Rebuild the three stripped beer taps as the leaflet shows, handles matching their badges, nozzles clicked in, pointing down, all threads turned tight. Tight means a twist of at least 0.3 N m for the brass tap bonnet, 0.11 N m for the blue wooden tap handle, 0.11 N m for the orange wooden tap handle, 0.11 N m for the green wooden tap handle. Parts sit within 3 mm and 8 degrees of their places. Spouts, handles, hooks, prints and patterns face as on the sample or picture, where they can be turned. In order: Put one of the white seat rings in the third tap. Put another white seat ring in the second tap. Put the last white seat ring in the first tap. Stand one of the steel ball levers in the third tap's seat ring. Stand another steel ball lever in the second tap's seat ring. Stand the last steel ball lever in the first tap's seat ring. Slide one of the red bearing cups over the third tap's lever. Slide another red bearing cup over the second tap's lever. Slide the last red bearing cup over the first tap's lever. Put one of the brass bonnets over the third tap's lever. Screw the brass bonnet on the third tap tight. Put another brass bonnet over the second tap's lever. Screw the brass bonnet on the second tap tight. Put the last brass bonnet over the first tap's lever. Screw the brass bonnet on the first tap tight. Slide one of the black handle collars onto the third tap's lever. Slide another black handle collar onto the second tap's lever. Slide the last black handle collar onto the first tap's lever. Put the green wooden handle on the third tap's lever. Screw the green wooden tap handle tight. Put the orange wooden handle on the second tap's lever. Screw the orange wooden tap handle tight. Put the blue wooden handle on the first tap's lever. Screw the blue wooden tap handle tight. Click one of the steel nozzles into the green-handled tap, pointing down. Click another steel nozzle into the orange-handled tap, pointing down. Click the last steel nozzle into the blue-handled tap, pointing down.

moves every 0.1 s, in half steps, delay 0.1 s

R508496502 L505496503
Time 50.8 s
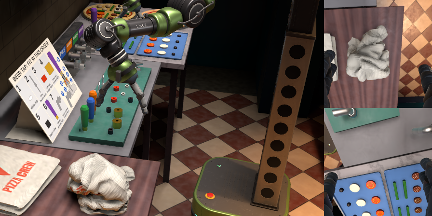C530 R473706807500600500404500528126t500425646i512574647m488574647e534612804 L478681569500600500596500473126t500575645i512426647m488426647e528621631

R508492502 L505492503
R508480502e502492499 L505480503e496476499
R506464501e502474499 L505464503e496460499
R506444499e500458498 L505446503e496448499
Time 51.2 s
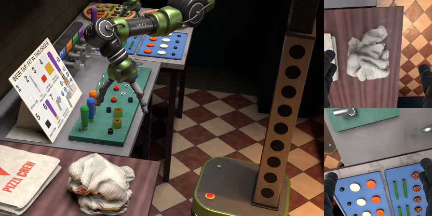C530 R473703808501600500404501528126t500425646i512574647m488574647e534609804 L478679569500600500596500473126t500575645i512426647m488426647e528619631

R508438500e500452498 L505438503e498442500
R510438500e502452499 L505438503e496440499
R516446500e502456499 L505440503e496438499
R516446500e502456499 L505440503e496436499
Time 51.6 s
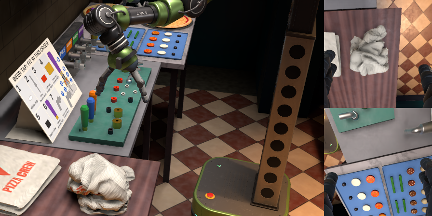C530 R472693808500600500404500528126t500425646i512574647m488574647e533598804 L478669569500600500596500472126t500575645i512426647m488426647e528610631

R514444501e502456499 L505440503e496436499
R514446501e502456499 L503440503e496434499
R514450501e502458499 L505446503e496436499
R513462499e507474498 L505456503e496438499
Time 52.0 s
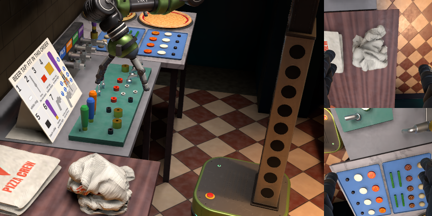C530 R472683808500600500404500528126t500425646i512574647m488574647e533589804 L478659569500600500596500472126t500575645i512426647m488426647e528601631

R515478499e507490498 L505474503e496456499
R510490500
hold
hold
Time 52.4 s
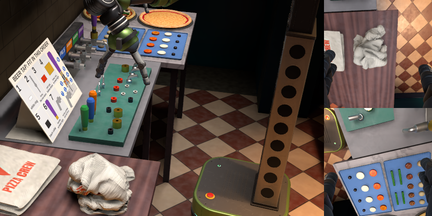C530 R474681807501600500404501528126t500425646i512574647m488574647e534587804 L479656569500600500596500473126t500575645i512426647m488426647e528596631

hold
hold
hold
hold
hold
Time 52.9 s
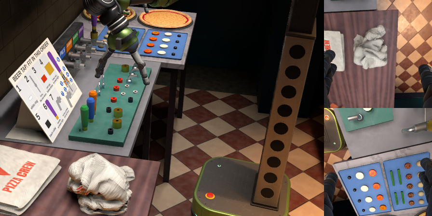C530 R473681808501600500404501528126t500425646i512574647m488574647e534586804 L478656569500600500596500473126t500575645i512426647m488426647e528596631

hold
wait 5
R507504512500506502500t500503500i500497500m500497500 L509508506
R508514527497514503500t500512500i500489500m500489500 L513520507500500502500
R511522538497520503500i500488500m500488500 L518530511
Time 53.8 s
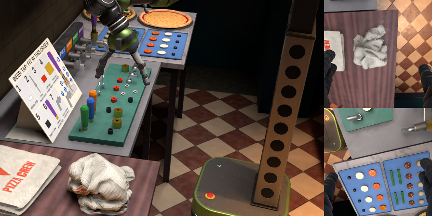C530 R473682809500600500405500531124t500429646i512570647m488570647e535588805 L479658570500600500596500473126t500575645i512426647m488426647e528598631

R512524542497522505500t500511500i500489500m500489500 L520532511498500501500
R512524544497524505500t500510499i500490499m500490499e522546530 L521536513498500501500
R516524545495526505500t500511500i500489500m500489500e525558533 L521538513
R519528548495526505500t500511500i500489500m500489500e534574531 L523540514497500503500
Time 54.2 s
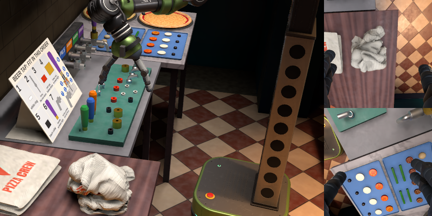C530 R474687816497600498410499544095t500443646i512555647m488555647e538595811 L482664571499600499596500473126t500575645i512426647m488426647e531605633

R520528552495528505500t500512500i500488500m500488500e529552534 L525542514
R524530555495530505500t500511496i500489496m500489496e530550536 L529546517497500503500
R527530558495534505500t500511492i500489491m500489491 L530548520
R532532561493536504500t500513485i500487485m500487485 L536552523497500503500
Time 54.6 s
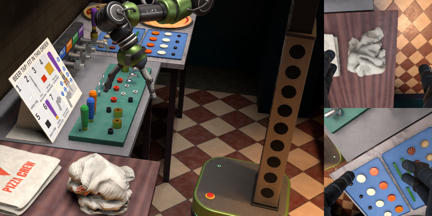C530 R476692826494600495419498559067t500457643i512541643m488541643e544605817 L485672574498600498596502473126t500575645i512426647m488426647e536615637

R537534567492538506500t500512487i500488487m500488487 L539554526
R541534568492540506500t500511491i500489492m500489492 L544556529497500503500
R549534570492542506500t500511496i500490497m500490497 L546556532
R553532569490544506500t500509499i500489499m500489499 L551556537497498503500
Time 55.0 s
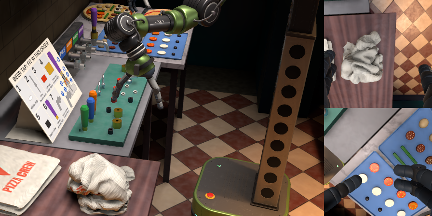C530 R482698837490599493436499576039t500471630i512527631m488527631e554617823 L492682578496600496596503472126t500575645i512426647m488426647e543626642

R560532568488544505500t500506500i500494500m500494500 L554556540497498503500
R564530565488546507500t500505500i500495500m500495500 L559554543497498503500
R569526562488546507500t500503499i500498499m500498499 L563552546497500503500
R575522557486546507500t500508496i500494497m500494497 L566550549497500503500
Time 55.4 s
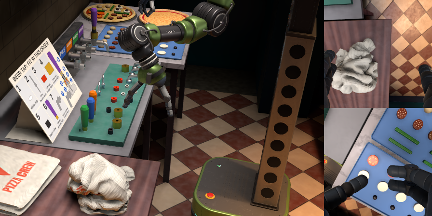C530 R493704848484598489459503591025t500478630i512520631m488520631e567629828 L501692585494600495596504473126t500575645i512426647m488426647e553637651

R580518552486546507500t500502499i500498499m500498499 L568546551495500503500
R584514545484544506500t500505498i500496499m500496499 L569542554495500503500
R585508539486544507500t500498502i500502502m500502502 L571536556497500503500
R583504532484542506500 L571532556497500503500
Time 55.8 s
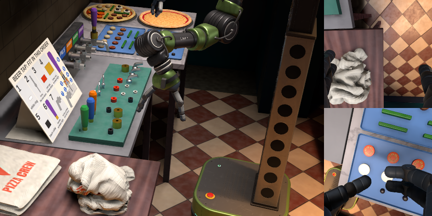C530 R506706857476596486484510598017t500483628i512517629m488517629e583639828 L513700594492599492596506473126t500575645i512426647m488426647e565647661

R582500526484540506500t500497502i500502501m500502501 L569526556497500503500
R582496520484538506500 L567522555497500503500
R579492513486536507500 L567516555497500503500
R577488506486534507500 L565512553
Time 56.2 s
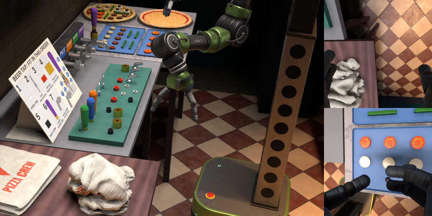C530 R520706860469594484507519598022t500480629i512519630m488519630e597647824 L524704604489599490596508473126t500575645i512426647m488426647e577653672

R572484501486530507500 L562508550498498501500
R566482498486528505500 L557504547498498501500
R561480494488526505500 L553502544
R555480493488524505500 L550500541498500501500
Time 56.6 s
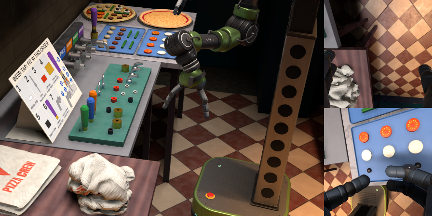C530 R531703860463591483523527593022t500480629i512519630m488519630e607651817 L534705612488599488596508474126t500575645i512426647m488426647e587655682

R552480490490522506500 L546498538498500501500
R548480489490518506500 L543496535
R544480488490516506500 L540494532500500502500
R540480489490516506500 L538494532500500502500
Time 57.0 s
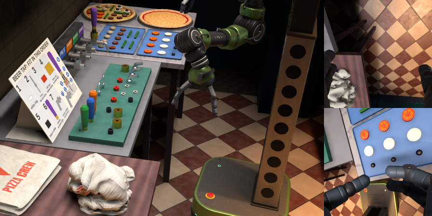C530 R539700859457589482533534588022t500480630i512519630m488519630e614654811 L542704618487598487596509473126t500575645i512426647m488426647e595656689

R536480488493514504500 L534494529
R534480486493514504500 L532494528498500501500
R532480487493512504500 L529492524
R523488489 L521494515
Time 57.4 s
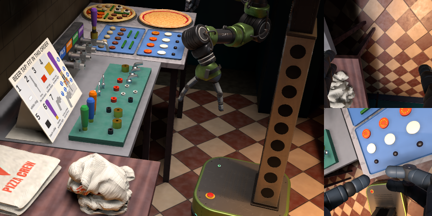C530 R545696857453586482539539583022t500480630i512519630m488519630e619655805 L547703623486598486596510473126t500575645i512426647m488426647e601655694

R512494495498504501500 L513496507
hold
R500498500
hold
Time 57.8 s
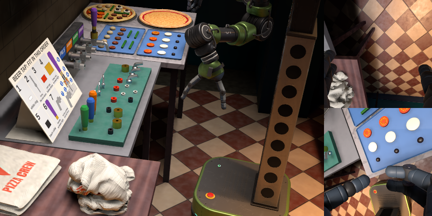C530 R546696856452586482541540582022t500480630i512519630m488519630e619655804 L549703624486598486596510473126t500575645i512426647m488426647e602655696

hold
hold
R504498499
L504500499
R504498499
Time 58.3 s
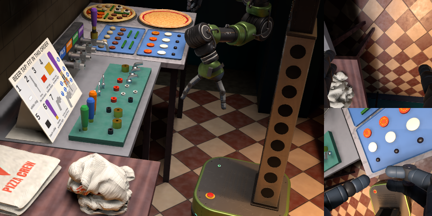C530 R546695856452586482541540582022t500480630i512519630m488519630e619655804 L549703624486598486596509473126t500575645i512426647m488426647e602655696

hold
hold
R502498499
B501506502
B503515505
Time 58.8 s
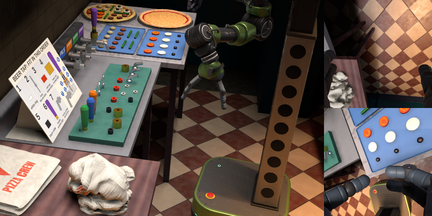C530 R546695856452586482540540582022t500480630i512519630m488519630e619655803 L549703624486598486596509473126t500575645i512426647m488426647e602655695

B506527508
L497504489502500500500 B508537511
L495506488 B510547514
B511555516
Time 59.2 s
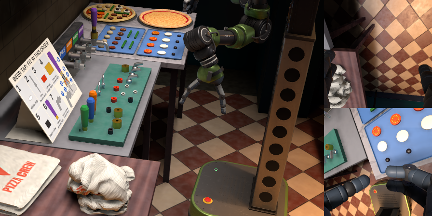C530 R536695841453586480538540583022t500480630i512519630m488519630e611655790 L546703609487598486597510476126t500575645i512426647m488426647e596655681

B513561518
B513565519
L504498501 B513566520
B513566520
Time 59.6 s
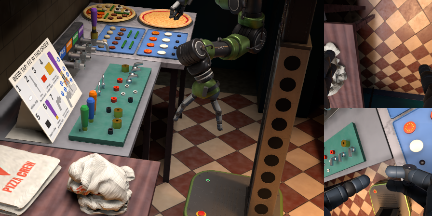C530 R518695811454586478533540585022t500480630i512519630m488519630e595655765 L540703580487598485598510482126t500575645i512426647m488426647e587655656

B513564520
B512560519
B511554517
B509546514
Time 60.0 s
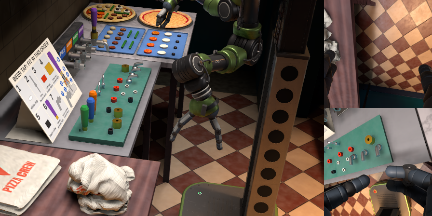C530 R502695781456586475529540587022t500480630i512519630m488519630e582655740 L537703552488598485599510487126t500575645i512426647m488426647e580655631

B508537511
B506527508
B504516505
hold
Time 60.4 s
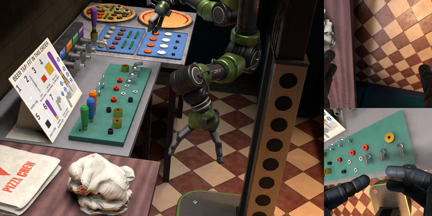C530 R496695767456586474527540588022t500480630i512519630m488519630e576655728 L536703539489598485599510490126t500575645i512426647m488426647e577655619

hold
hold
hold
hold
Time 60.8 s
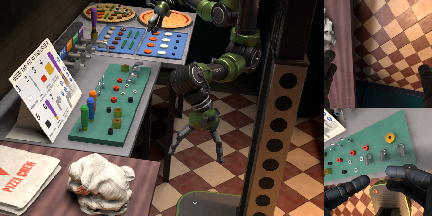C530 R496695768456586474526540588022t500480630i512519630m488519630e576655728 L536702540488598484599510490126t500575645i512426647m488426647e577655619

hold
E495500
E474499
E442498
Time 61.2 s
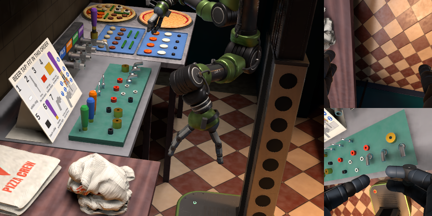C530 R495695767456586474526540588022t500480630i512519630m488519630e576655728 L536703539489598484599510490126t500575645i512426647m488426647e577655618

E408497
E385496
E380496
E396497
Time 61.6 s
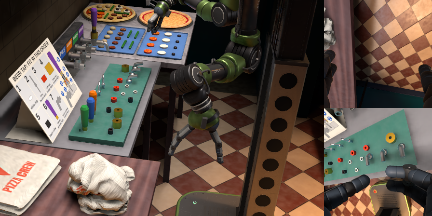C530 R496695768456586474526540588022t500480630i512519630m488519630e576655728 L536703539489598484599510490126t500575645i512426647m488426647e577655618

E428498
hold
hold
hold
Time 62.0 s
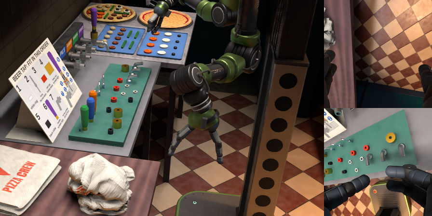C530 R496695767456586474526540588022t500480630i512519630m488519630e576655728 L536703539489598484599510490126t500575645i512426647m488426647e577655618

hold
hold
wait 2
B505499498
B517497494
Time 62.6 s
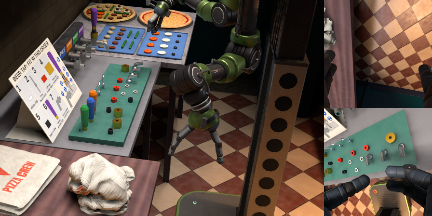C530 R496695768456586474527540588022t500480630i512519630m488519630e576655728 L536703539488598484599510489126t500575645i512426647m488426647e576655619

B528495490
B531494489
B524496492
hold
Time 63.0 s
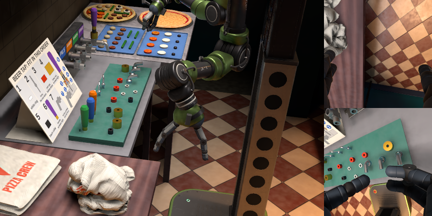C530 R486696774456586475529540587022t500480630i512519630m488519630e567655732 L520703545488598485599510487126t500575645i512426647m488426647e564655622

hold
hold
hold
hold
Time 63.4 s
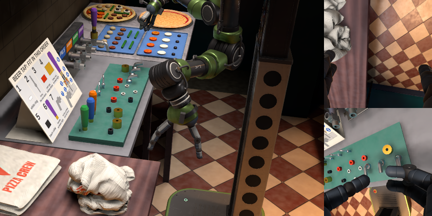C530 R489694773455586475529540587022t500480630i512519630m488519630e567655732 L523703544488598485599510487126t500575645i512426647m488426647e564655623

hold
hold
hold
hold
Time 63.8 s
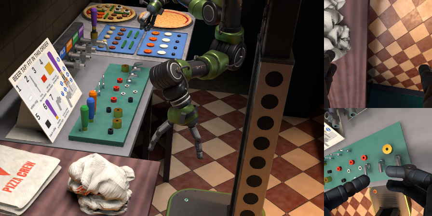C530 R487696774456586475529540587022t500480630i512519630m488519630e566655732 L520703545488598485599510487126t500575645i512426647m488426647e564655622

hold
hold
hold
R504502494499504498500
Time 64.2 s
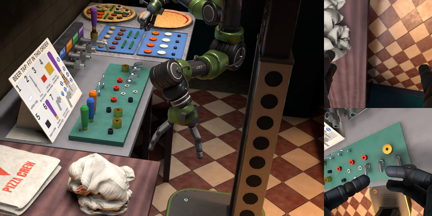C530 R488695774455586475529540587022t500480630i512519630m488519630e567655732 L521703545488598485599510487126t500575645i512426647m488426647e564655623

R506504487499508496500
R507508470499516492500
R505512456500524487500
R498516444499530484500
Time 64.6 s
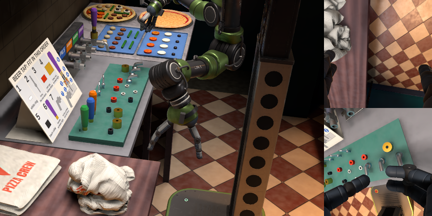C530 R488697770457588479538539584022t500480630i512519630m488519630e570656727 L521703545488598485599510487126t500575645i512426647m488426647e564655622

R492520437500536481500
R485522435500538481500
R483524436500540481500
R481524437498540482500
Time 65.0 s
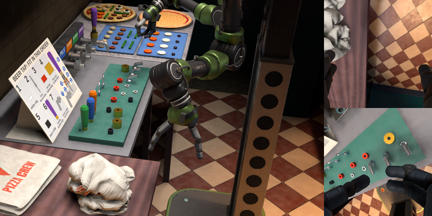C530 R486701759464593487559533573022t500480630i512519630m488519630e577656719 L521703544488598485599510487126t500575645i512426647m488426647e564655622

R481524437498540482500
R481524437498540482500
R481526437498540482500
R479528435498540482500
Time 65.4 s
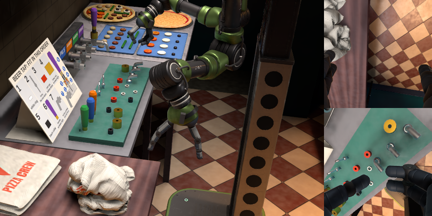C530 R483705748474596494579525556022t500480630i512519630m488519630e584655716 L521703545488598485599510487126t500575645i512426647m488426647e564655622

R477530436498540482500
R477532436499540479500
R478534438499540479500
R476536440498538482500
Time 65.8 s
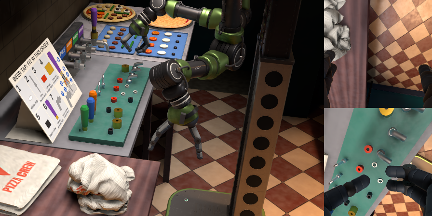C530 R479711738485599499592514536022t500480630i512519630m488519630e585655719 L521703544488598485599510487126t500575645i512426647m488426647e564655622

R477538442499536484500
R479540450498532486500
R484538459498526488500
R489534472498518492500
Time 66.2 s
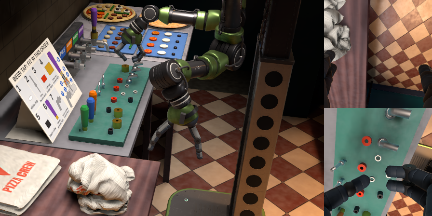C530 R475718729494600500598505517022t500480630i512519630m488519630e581655722 L521703544488598485599510487126t500575645i512426647m488426647e564655622

R497526484499510496500
R500516494499504498500
hold
hold
